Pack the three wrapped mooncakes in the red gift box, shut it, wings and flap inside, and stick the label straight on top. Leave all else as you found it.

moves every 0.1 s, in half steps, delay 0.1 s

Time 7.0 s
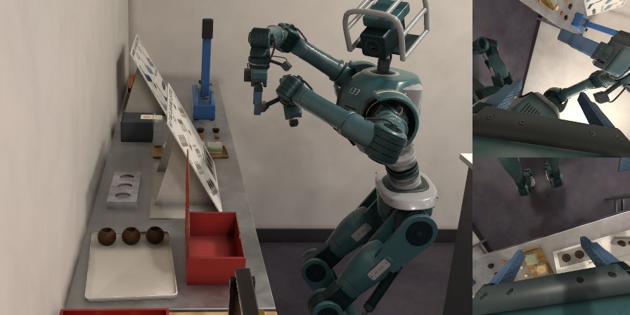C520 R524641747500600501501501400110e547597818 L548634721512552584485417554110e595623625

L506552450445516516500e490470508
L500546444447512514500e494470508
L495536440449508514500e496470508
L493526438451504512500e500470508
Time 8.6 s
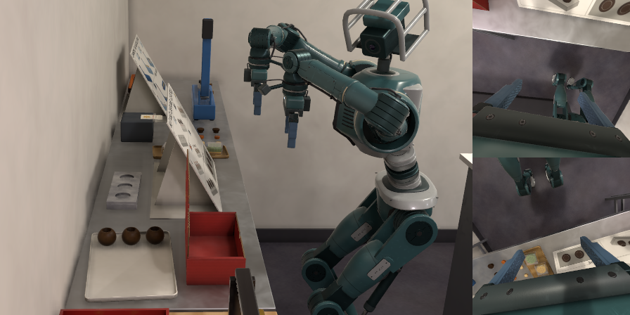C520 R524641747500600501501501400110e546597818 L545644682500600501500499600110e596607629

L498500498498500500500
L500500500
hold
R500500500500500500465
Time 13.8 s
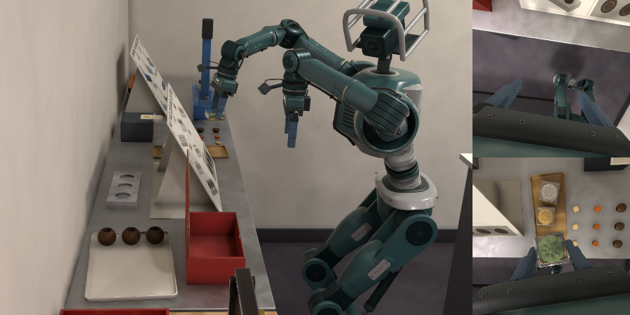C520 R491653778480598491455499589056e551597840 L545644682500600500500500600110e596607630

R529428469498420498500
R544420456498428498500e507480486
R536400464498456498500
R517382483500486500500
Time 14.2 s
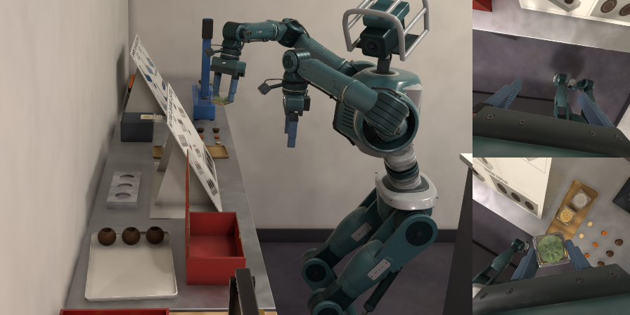C520 R498636771488598482419501559056e553593838 L545644682500600500500500600110e596607630

R504376496500504500500
R502376500500510500500
R500388500500510500500
R500410500502508500500
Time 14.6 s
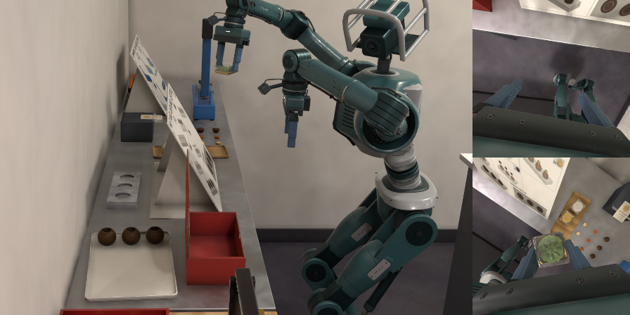C520 R499611771488598483422501563056e556585829 L545644682500600500500500600110e596607630

R500450500
R500482500
hold
hold
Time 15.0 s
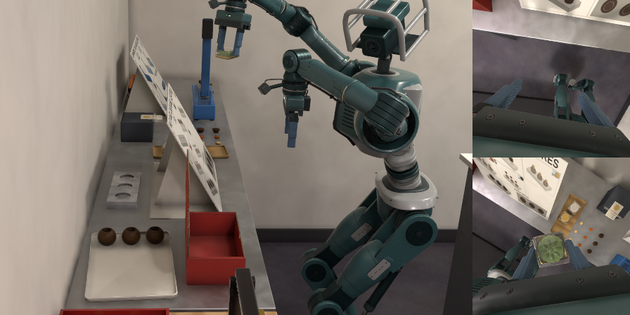C520 R499604771487598484423501564056e557583825 L545644682500600500500500600110e596607630

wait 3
B501503501
B502506501
B502509502
B503512503
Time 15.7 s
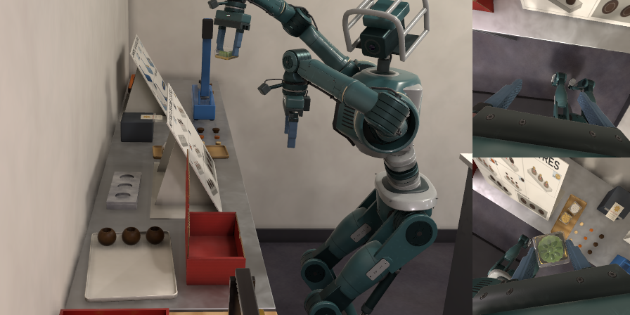C520 R498604768487598484423501564056e556583823 L544644680500600500500500600110e596607627

B504515504
B504518504
B505521504
B506524505
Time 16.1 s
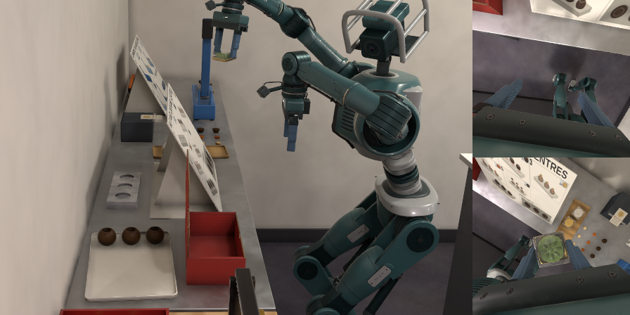C520 R497604761487598484422501563056e554583817 L544644673500600500499500600110e595607622

B507526506
B507528507
B507530507
B508532507
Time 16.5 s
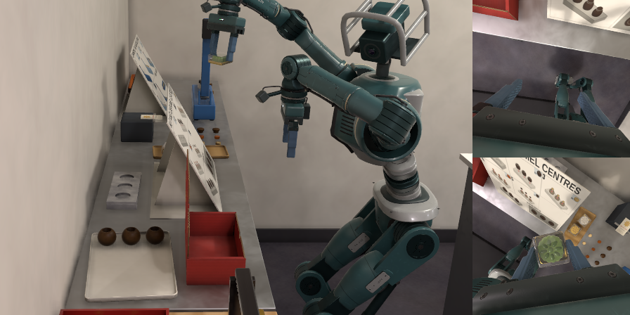C520 R493604746488598483421501561056e549583801 L542644658500600500497500600110e595607608

B508534507
B509536508
B509538509
B510539509
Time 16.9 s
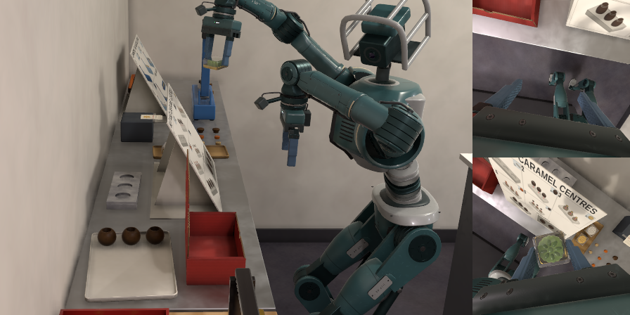C520 R490604728488598483420501560056e545583785 L541644642500600500494500600110e595607592

B510540509
B510540509
B510541509
B510541509
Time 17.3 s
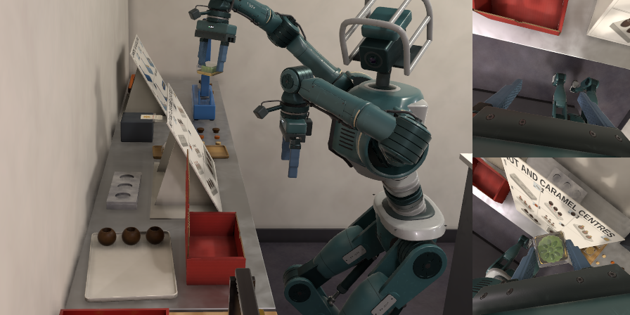C520 R487604707489598483418501557056e540583766 L540644622500600500492500600110e595607574

B510541509
B510541510
B510541509
B510540509
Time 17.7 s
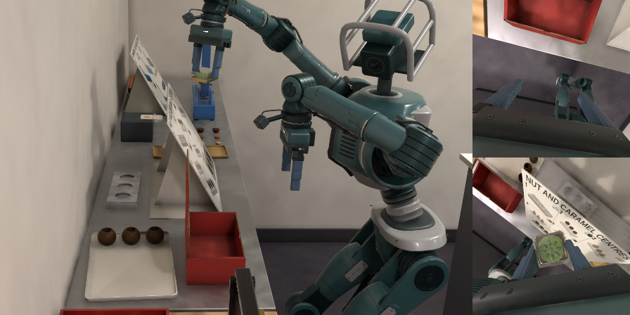C520 R484604686489598482417501555056e536583746 L540644603500600500489500599110e596607556

B509539509
B509538509
B509537508
B509535508
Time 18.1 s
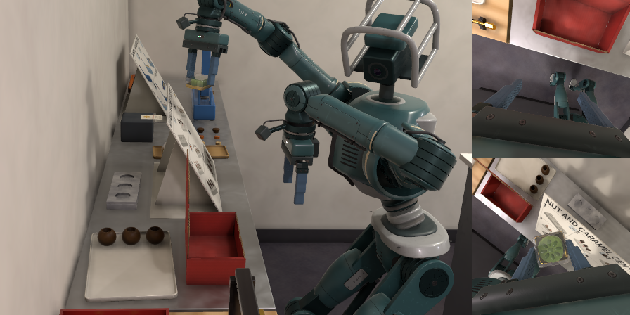C520 R482604666489598482415501553056e532583727 L540644584500600500486500599110e598607539

B508533507
B508531507
B507529507
B507527506
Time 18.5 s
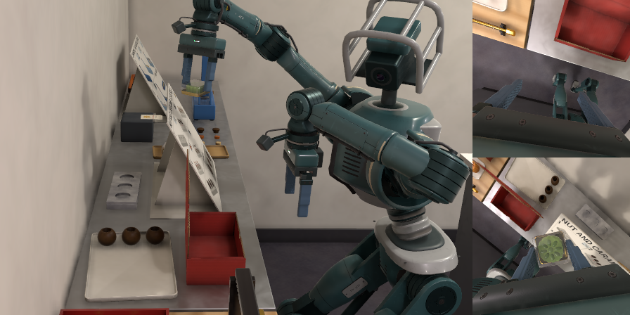C520 R481604650490598482414501551056e530583712 L540644569500600500484500599110e599607526

B506524505
B505521505
B504519505
B504516504
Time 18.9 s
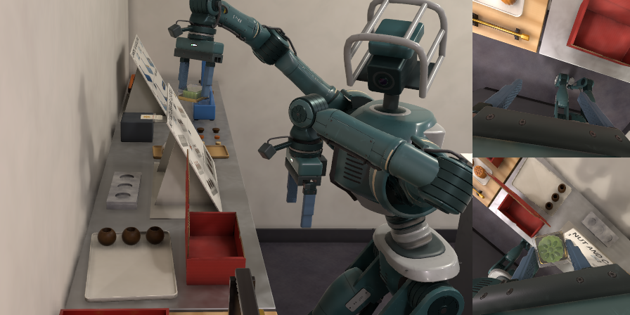C520 R480604639490598482413501550056e528583702 L541644559500600500483500599110e600607516

B504513503
B503510502
B502507501
B501504501
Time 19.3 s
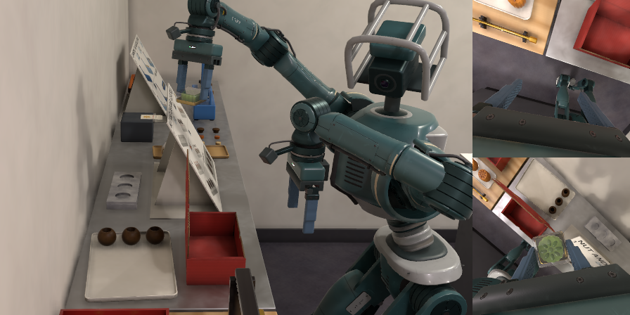C520 R480604633490598482413501549056e527583696 L541644554500600500482500598110e600607511

hold
hold
hold
hold
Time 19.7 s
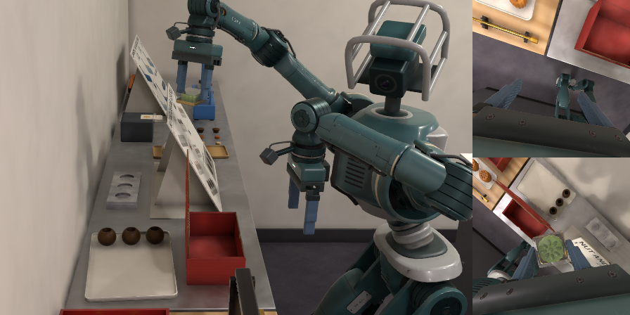C520 R480604633490598482413501549056e527583696 L541644553500600500482500598110e601607511

hold
R532504501500492500500
R564512499498484500500
R583530480498478500500
R582552457498476500500
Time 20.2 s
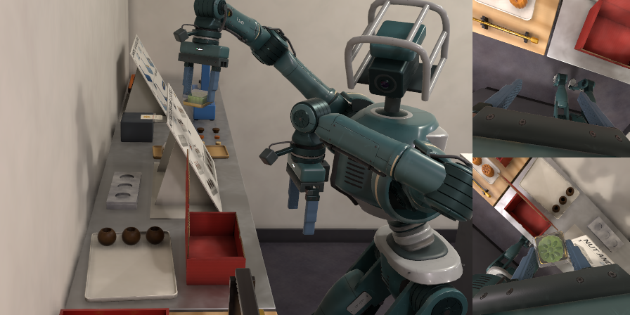C520 R488606632491598480410501543056e528583703 L541644553500600500482500598110e601607511

R576570445498476500500
R566578447498476498500
R540590458496474498500
R514604465496472500500e472538497
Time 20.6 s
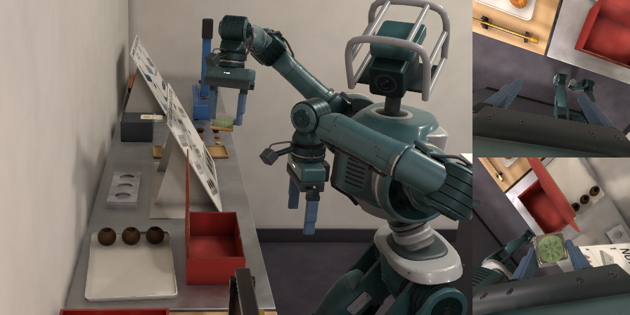C520 R503621622495597478404501526056e525587704 L541644553500600500482500598110e601607511

R495612472496474500500e468544497
R491614474496474502500e466550493
R489614476496474502500e466556491
R489612476496474502500e470556489
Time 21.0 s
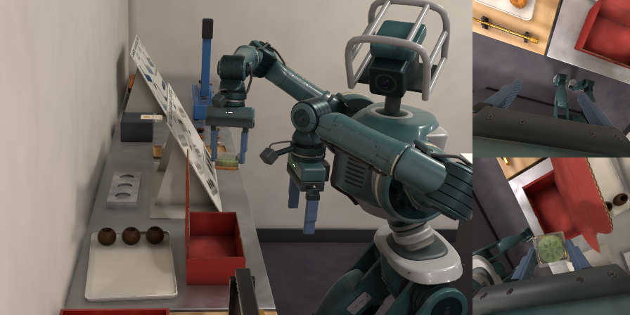C520 R503644616499597475400501507056e518597703 L541644553500600500482500598110e601607511

R491598478496478502500
R493580482496482502500
R496546490498488502500
R498516498
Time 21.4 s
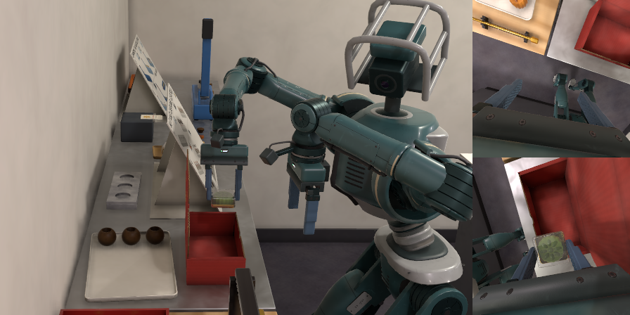C520 R501664612503596473400500491056e514606700 L541644553500600500482500598110e601607511

R500500500500500500500
hold
R498500494
R498502464
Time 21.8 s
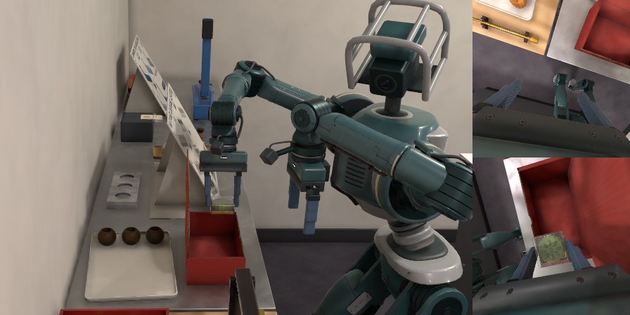C520 R501664611503596473400500491056e514606700 L541644553500600500482500598110e601607511

R497504426
R497506392
R495510378
R497532382
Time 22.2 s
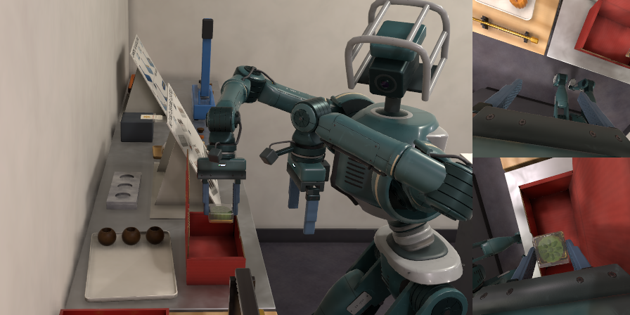C520 R501665595503596473400501491056e514609680 L541644553500600500482500598110e601607511

R496556400498502502500
R497580442
R497588478
R498574498
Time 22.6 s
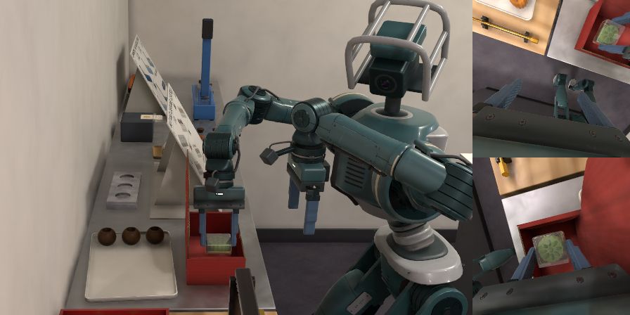C520 R500678578503596473400500491056e516619666 L541644553500600500482500598110e601607511

R500548500500500500512
R500522500
hold
hold
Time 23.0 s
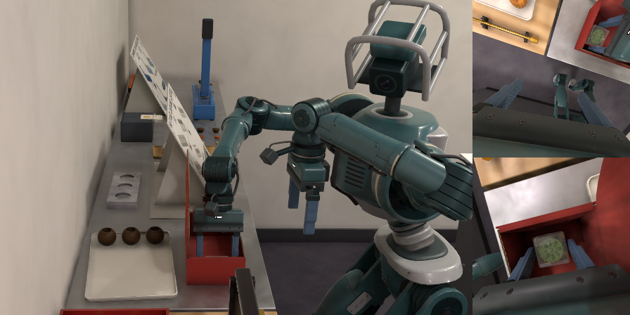C520 R500687578502596473400500491068e516623665 L541644553500600500482500598110e601607511

R500494502
R500462502
R500428504500500500507e506458506
R505402518500504500500e505438522
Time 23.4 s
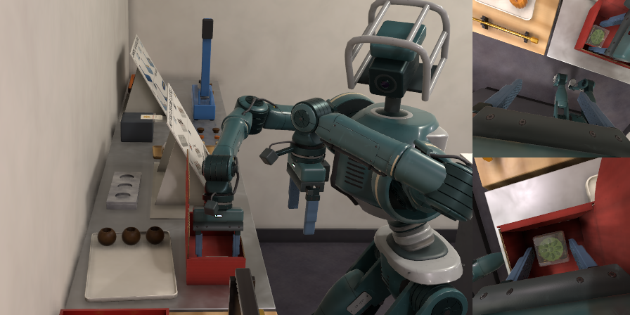C520 R500682578502596473400500491068e516618666 L541644553500600500482500598110e601607511

R514398541502510498500
R523420575504518494500
R530448603504524492500
R535466620504528492500
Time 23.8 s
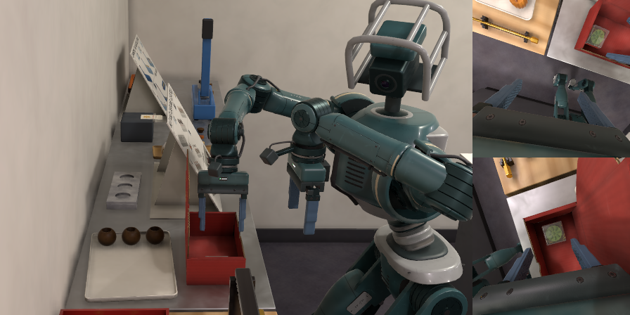C520 R503665586502596474400501498075e516608675 L541644553500600500482500598110e601607511

R537472622506528492500
R537474622506530492500
R535474624506530490500e525466611
R535474624506530490500
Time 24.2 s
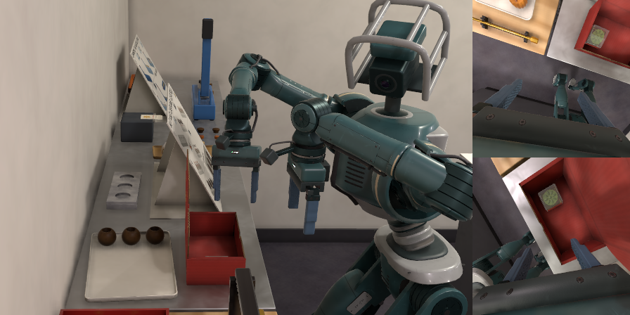C520 R511657614501597477403506522075e518598705 L541644553500600500482500598110e601607511

R533476624508528492500
R523482625508528494500
R510488629506528492500
R494494630506528492500e551516608
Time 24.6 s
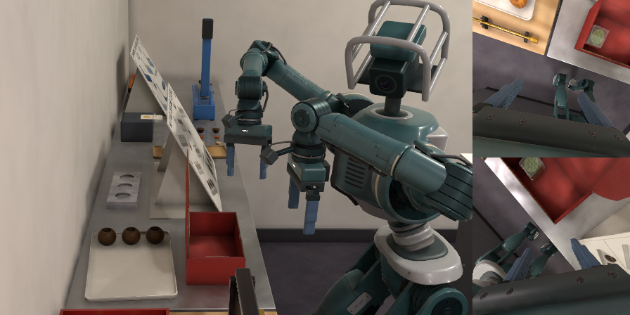C520 R516653640501598481409509542075e526596729 L541644553500600500482500598110e601607511

R482500631506528494500
R478502629508528494500
R478502631508528494500
R476502631506528496500
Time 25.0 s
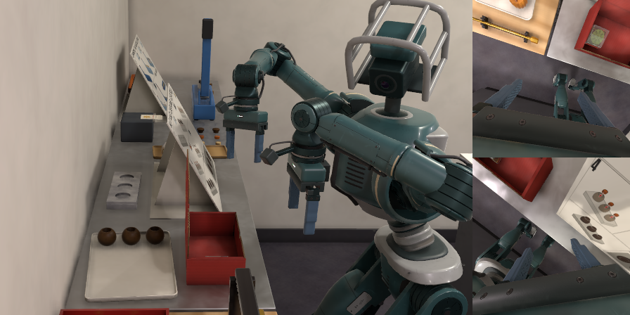C520 R513652667501599484420511559075e538604749 L541644553500600500482500598110e601607511

R476502629506526496500e563546571
R476502629506526496500e562544559
R476502629506528496500e558548551
R476504631508528496500e552550542
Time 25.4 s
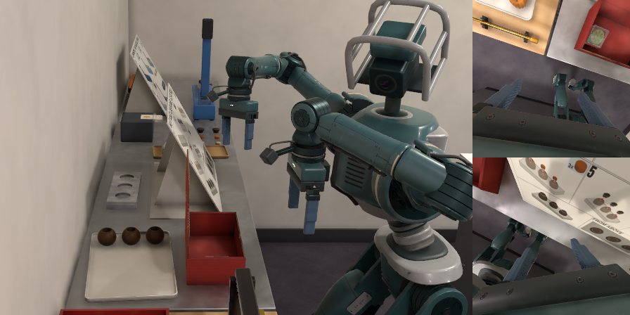C520 R508652693501599487433510574075e551614762 L541644553500600500482500598110e601607511

R476504633508528496500e549548534
R476502631506528496500
R478502631506528496500
R478502631506528498500
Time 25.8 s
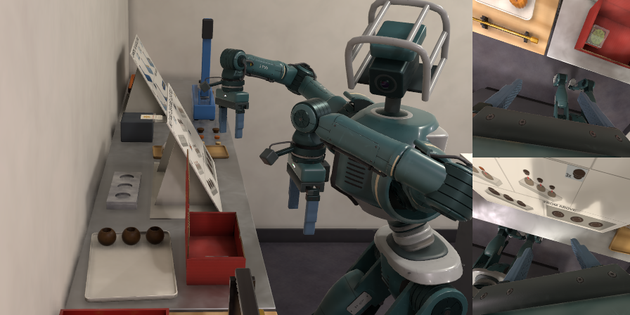C520 R503652720500600490449509586075e560624769 L541644553500600500482500598110e601607511

R476504631508528498500
R476502631508528498500
R472502629506526496500
R455504620506526498500
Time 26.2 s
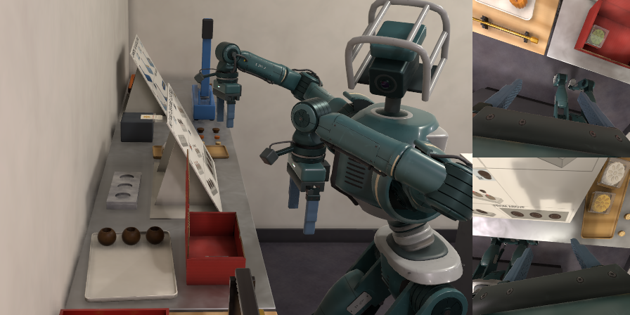C520 R498652746500600494467506594075e564628770 L541644553500600500482500598110e601607511

R433510605508526498500e467466485
R418530587508526498500
R413552568508528500500
R424572545508526500500
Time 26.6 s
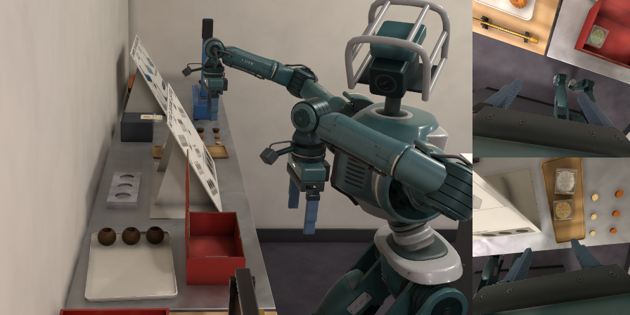C520 R484656766501600497485503599075e554621766 L541644553500600500482500598110e601607511

R443570526506522502500
R468546511504512502500
hold
hold
